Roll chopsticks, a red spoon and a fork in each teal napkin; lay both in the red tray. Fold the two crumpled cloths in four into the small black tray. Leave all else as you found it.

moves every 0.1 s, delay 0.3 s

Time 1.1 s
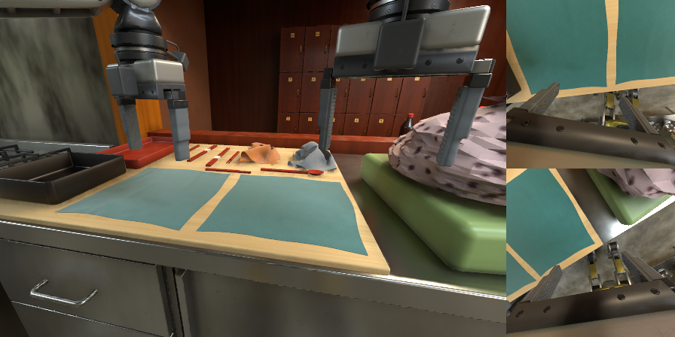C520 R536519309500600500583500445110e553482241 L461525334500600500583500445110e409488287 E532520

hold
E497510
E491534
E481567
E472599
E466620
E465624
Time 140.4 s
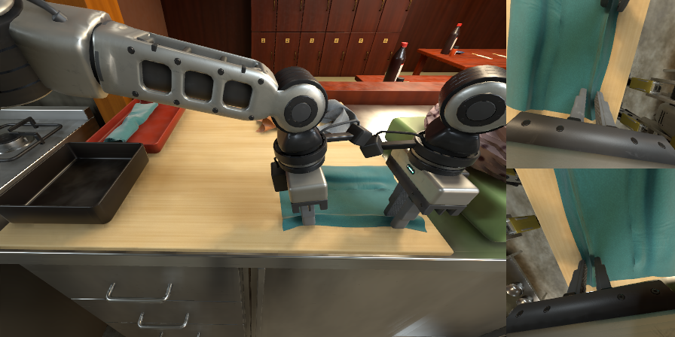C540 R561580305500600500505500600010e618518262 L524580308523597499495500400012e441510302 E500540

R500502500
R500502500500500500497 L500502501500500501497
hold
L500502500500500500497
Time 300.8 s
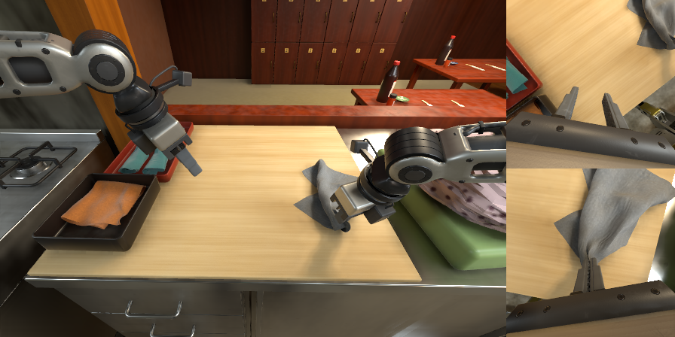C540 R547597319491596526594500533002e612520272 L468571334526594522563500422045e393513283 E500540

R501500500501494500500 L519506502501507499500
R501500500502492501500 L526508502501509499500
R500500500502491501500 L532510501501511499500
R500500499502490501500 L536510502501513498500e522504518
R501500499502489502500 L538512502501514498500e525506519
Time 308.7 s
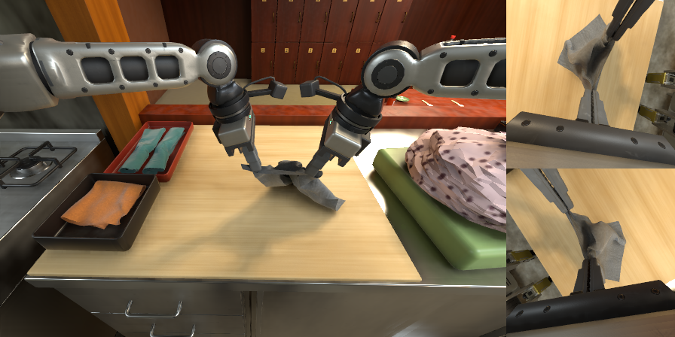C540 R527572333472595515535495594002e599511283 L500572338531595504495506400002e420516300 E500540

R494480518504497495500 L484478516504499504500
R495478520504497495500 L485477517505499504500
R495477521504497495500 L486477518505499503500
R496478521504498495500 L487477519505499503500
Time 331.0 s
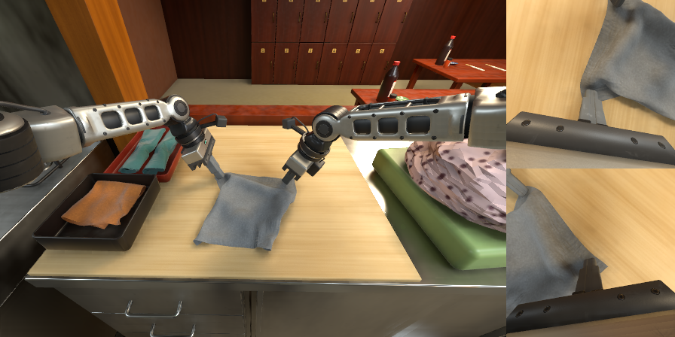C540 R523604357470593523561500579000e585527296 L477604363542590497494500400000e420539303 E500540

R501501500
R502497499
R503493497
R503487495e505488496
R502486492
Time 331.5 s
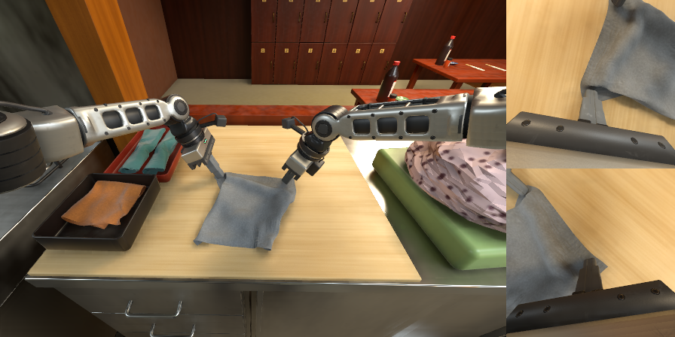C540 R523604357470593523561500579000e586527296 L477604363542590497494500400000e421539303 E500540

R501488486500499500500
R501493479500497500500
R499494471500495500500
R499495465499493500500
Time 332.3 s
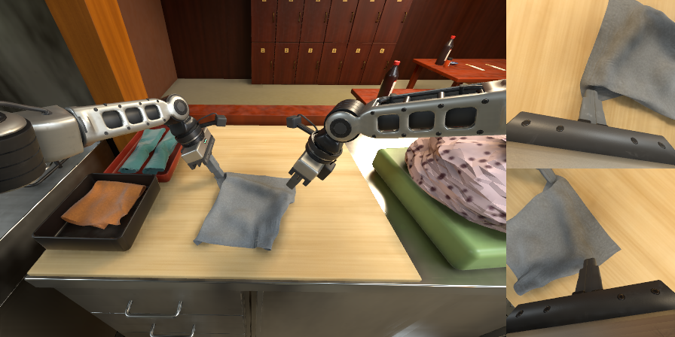C540 R524596341469593520554500584000e595519288 L477604363543590497495500400000e421538303 E500540

R494503469499490500500
R491504468499489500500
R489505470500490500500e499498500
R489505474500491500500e497498502
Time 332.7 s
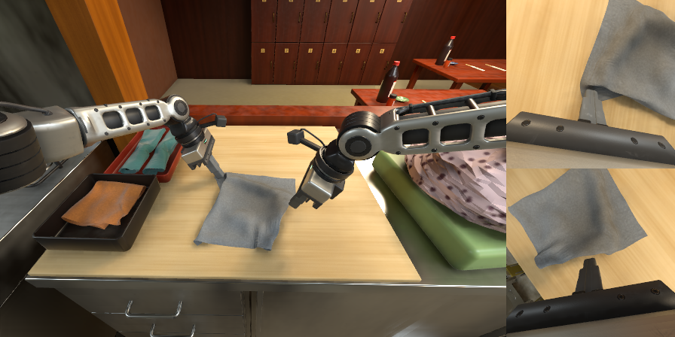C540 R522596326466593516542500591000e599518285 L477604363543590497495500400000e421539303 E500540

R492504480499493500500e497499502
R494503487499495500500
R497502494500497500500
hold
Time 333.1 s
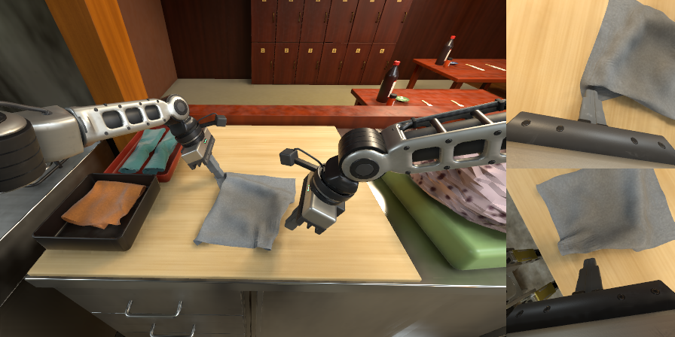C540 R517598314464593511529500596000e599517285 L477604363542590497495500400000e421539302 E500540

R500500500
R500500500
R500500501
R501497506 L500499500500500501500
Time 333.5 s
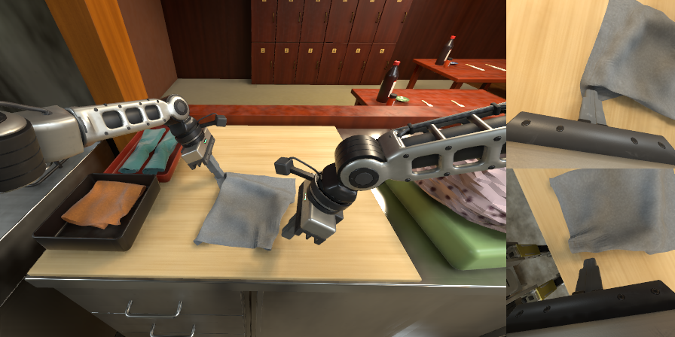C540 R516599311464593509525500597000e598517286 L477604363542591497495500400000e420539303 E500540

R503494513499499499500 L499496500
R504490521499497497500 L499492499501500502500
R505489527499496496500 L498489499501500503500
R504491530500496496500 L499490499500500503500
R503494531500496496500 L499492500500500504500
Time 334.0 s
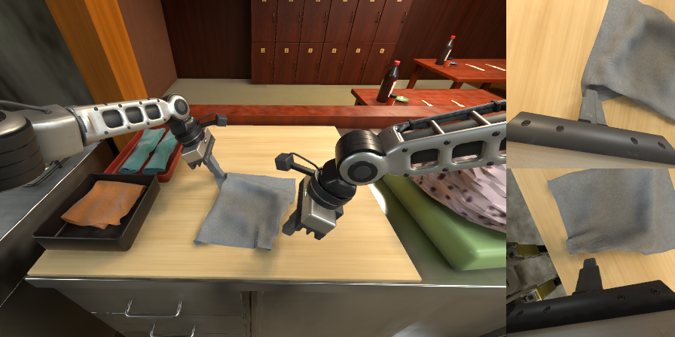C540 R517596316466594508524501597000e597517286 L477602363541591498495500400000e420537302 E500540

R502497533499495495500e482501512 L502493500500500505500
R501499534499495495500e479502513 L504494499500500506500
R501500534500495495500e478504513 L506495499500500506500
R501501534500496495500e477506513 L507496499500500507500
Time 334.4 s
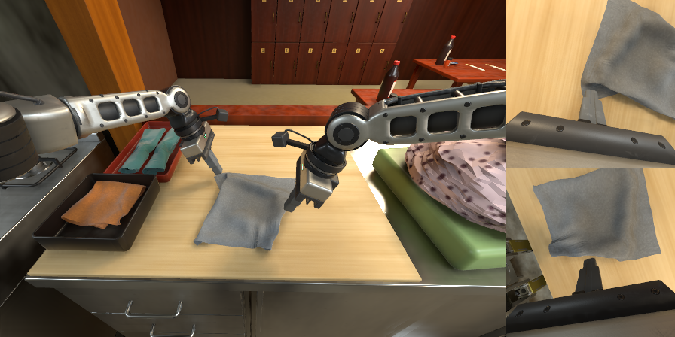C540 R519593330471596504517501599000e592517290 L477599363535594498495500400000e421534303 E500540

R501501532500497495500 L507497500500500507500
R501502529500498495500 L506499500500499507500
R500505527500498495500 L505500499500498507500
R499508526500499495500 L504501499500498507500
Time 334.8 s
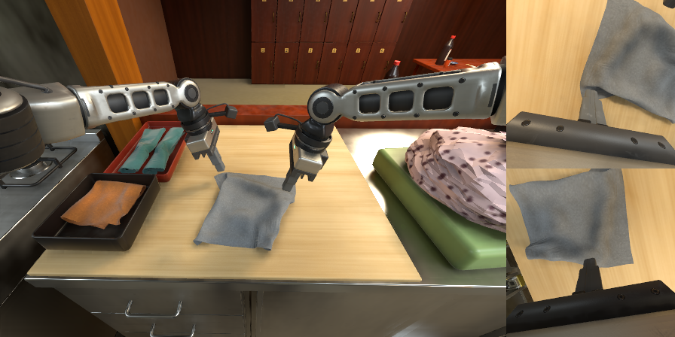C540 R520593344478598502511501599000e582520296 L480597362526597499495500400000e426531304 E500540

R499509521500499496500 L503501500500498506500
R499508514501500497500 L504501500500498504500
R500504507
L500500499500500501500
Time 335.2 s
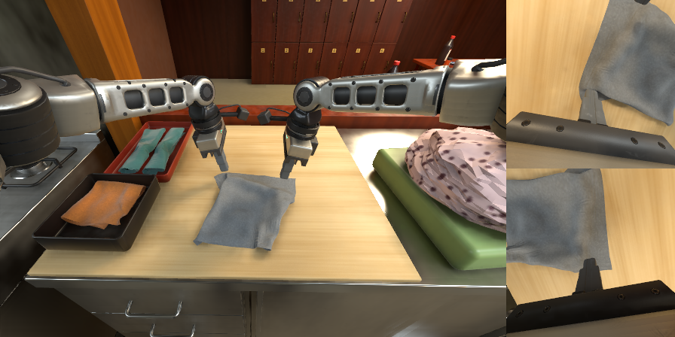C540 R520596354484599500509501600000e572524300 L481597362517599499497500400000e431529305 E500540

R500500500500500500500 L499500500
hold
hold
R500500500500500500534 L500500500500500500534
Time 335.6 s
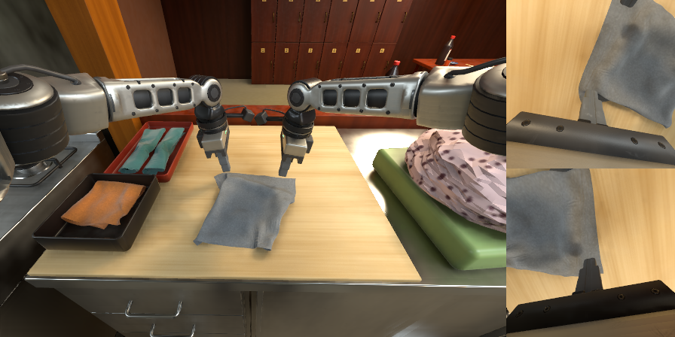C540 R520597357486599501509500600000e571525301 L482597362514599500498500400000e432529305 E500540

hold
hold
hold
hold
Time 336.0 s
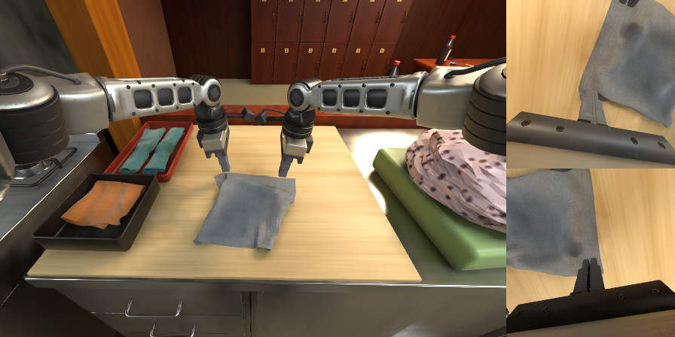C540 R520597357486599501509500600034e571525301 L482597362514599500498500400034e432529305 E500540

hold
L498501499500498499500
R500501500 L495501498500495498500
R500503499 L492502497501492496500e482496496
R500504499 L490503496501489494500e477497495
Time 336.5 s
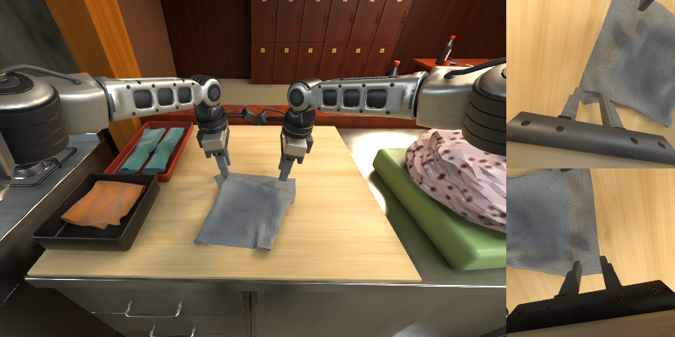C540 R520597357486599501509500600034e570525301 L481597362515599500501500400034e432529305 E500540

R501504498500501500500 L488504495501487493500e474499494
R501504498 L489505496501486493500e475498492
R502505498500501500500 L492505497501487493500e479500493
R502506499 L496505498501488494500
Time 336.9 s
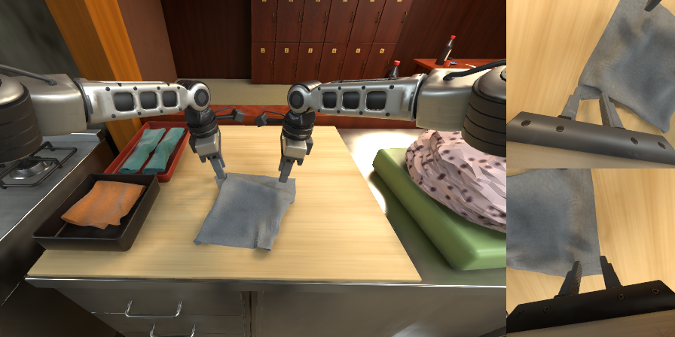C540 R520599356486599501510500600034e571526301 L477599360523597505517500402034e422528303 E500540

R502507499500501500500 L502506501502488495500
R501508498500502500500 L507507503502489495500
R501507498e500499500 L508507502501492497500
R501506499 L506506502500496499500
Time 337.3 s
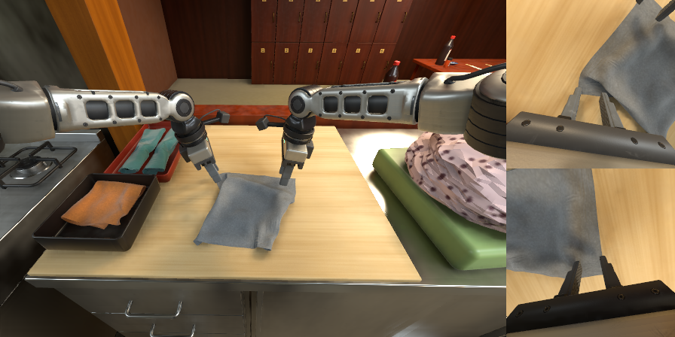C540 R521602355486599501511500599034e572527301 L476601360530595512535500406034e415528301 E500540

R500505500 L505505501
R500506500 L503505501
R500504500 L502503501
R500503500 L501502501
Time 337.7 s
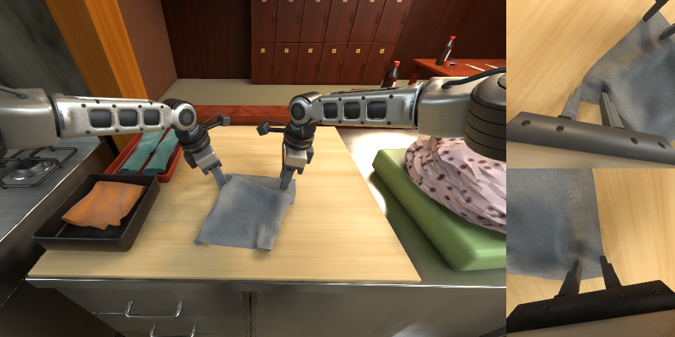C540 R521604355486599501512500599034e572528301 L479604360531594513541500409034e416530301 E500540

hold
hold
L500502500500502500500
L499502501500504500500
L498502501500508500500
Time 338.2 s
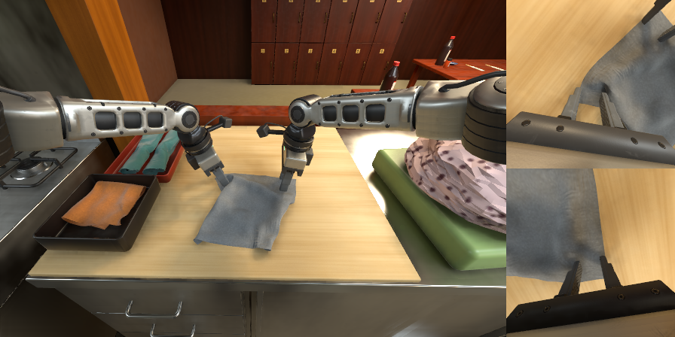C540 R521605355486599502512500599034e572528301 L479605361531594514540500409034e417531302 E500540

L497502502500511500500
L496502502500512500500
L496502502500513500500
L496502502500513500500
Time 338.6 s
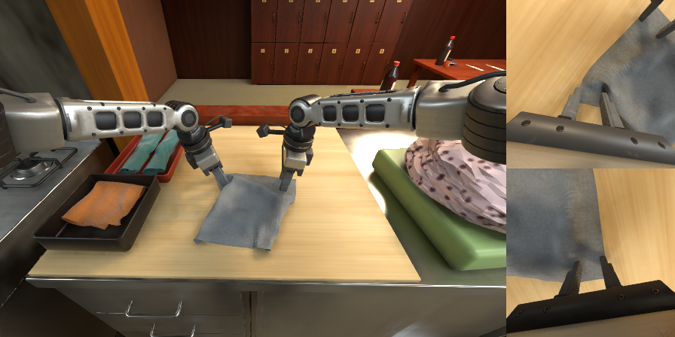C540 R521605355486599502512500599034e572528301 L479605361533594511530500405034e417532302 E500540

L497502502500512500500
L497502502500511500500
L497502502500512501500
L497502503500512501500
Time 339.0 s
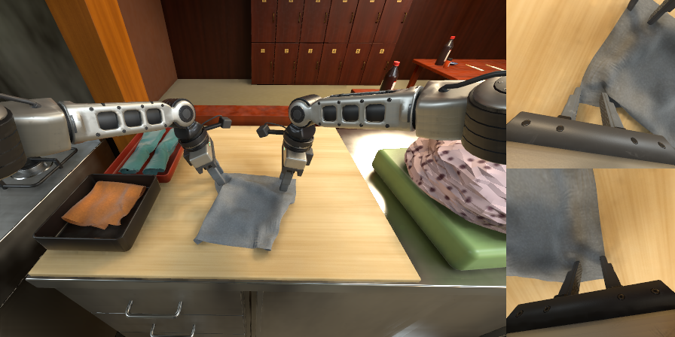C540 R521605355486599502512500599034e572528301 L477605362534594505515500401034e418535302 E500540

L498502503500510500500
L498502502500508500500
L498502501500506500500
L499502501
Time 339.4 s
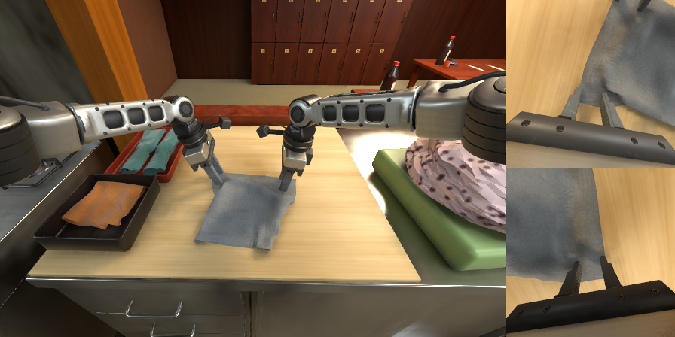C540 R521605355486599502512500599034e572528301 L476605363534594500498500400034e421537303 E500540

hold
hold
R500503499500500500495 L500502501500500500495
hold
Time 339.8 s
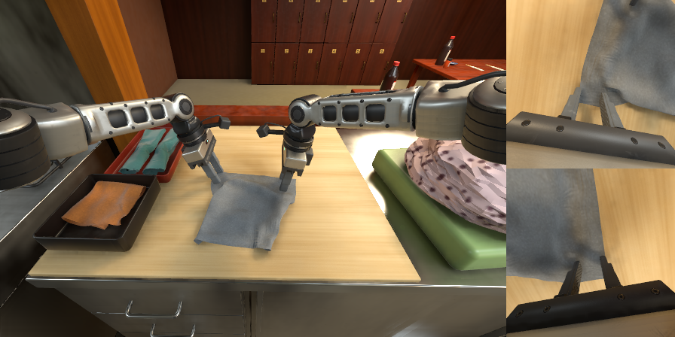C540 R521605355486599502512500599034e572528301 L476605363534594497491500400034e422538303 E500540

hold
R500503500499500500495 L500502501500500501495
hold
R500503500500500500495 L500502500500500500495
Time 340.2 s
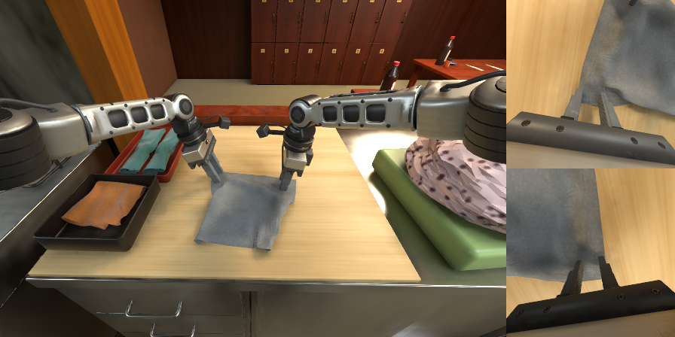C540 R521605355486599502512500599024e572528301 L476605363535594497492500400024e422538303 E500540

hold
R500503500500500500495 L500502500500500500495
hold
R501503500499500500495 L500502501500500500495
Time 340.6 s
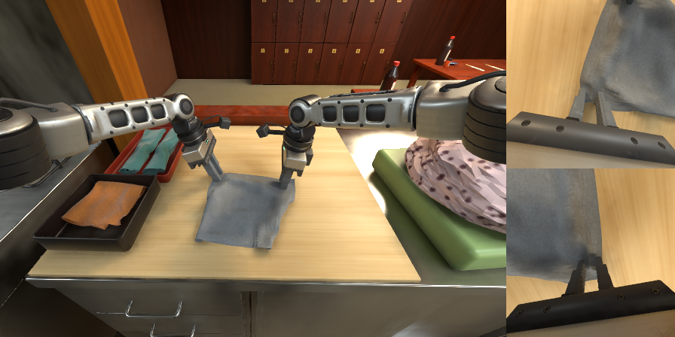C540 R521605355486599502512500599014e572528301 L476605363534594497492500400015e422538303 E500540

hold
R500503500500500500497 L500502501500500500497
hold
R501503500499500500497 L500502500500500500497
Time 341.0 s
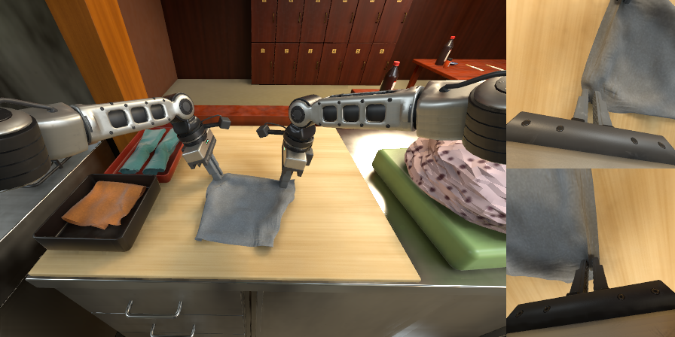C540 R521605355486599502512500599009e572528301 L476605363535594497492500400010e422538303 E500540

hold
hold
hold
hold
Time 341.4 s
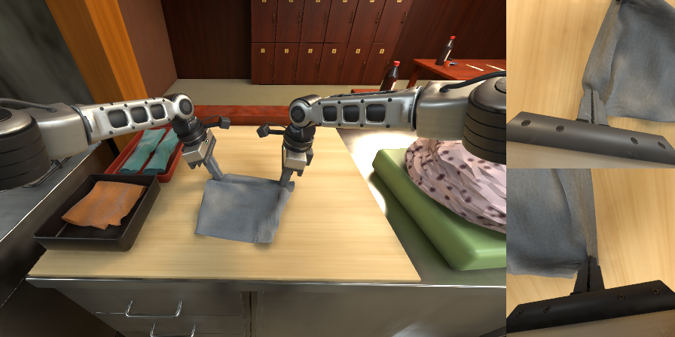C540 R521605355486599501512500599002e572528301 L476605363535594497492500400002e422538303 E500540

R500499500501500499504 L500498500500500501504e500495500
R500495500502499499500 L500494499501500501500e497490499
R500487500503499500500 L500488498503499501500
R500481500503499500500 L500483497504499501500
R499480500503499500500 L500481497504499501500
